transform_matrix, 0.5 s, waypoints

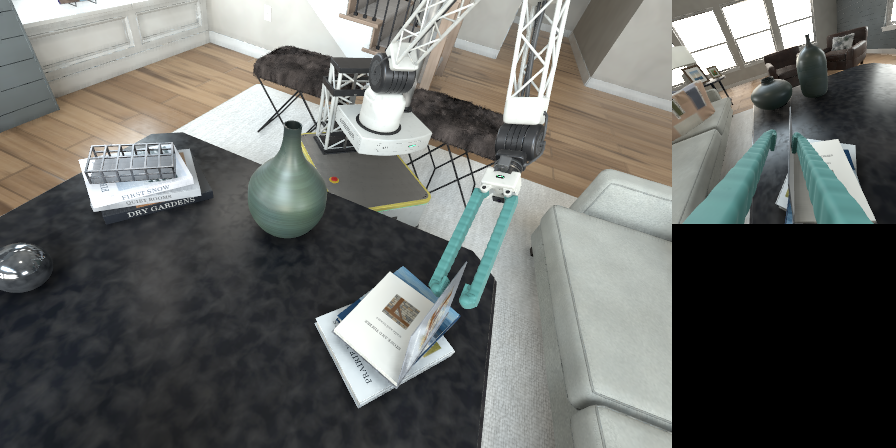R 987 -311 702, 57 -65 -51, -82 -44 -35, 39. Camera 1250 -794 1286, -62 36 -70, 36 92 16
matrix: -0.005 -0.824 0.566 0.987 -0.621 -0.441 -0.648 -0.311 0.784 -0.355 -0.510 0.702; gripper: 0.039

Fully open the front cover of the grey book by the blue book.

matrix: 0.269 -0.874 0.404 1.069 -0.473 -0.486 -0.735 -0.266 0.839 0.006 -0.544 0.680
